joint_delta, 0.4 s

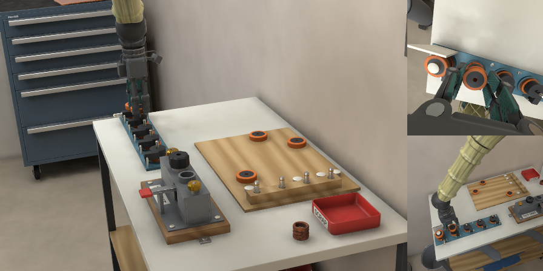R joints 113 -11 38 92 -54 -38 76, 664 194 78, 0 0 -100, -4 -100 0, 47. Torso joints 810. Camera 311 -1546 686, 28 88 -38, 95 -32 -6

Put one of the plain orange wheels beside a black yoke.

R497498497498499503501490
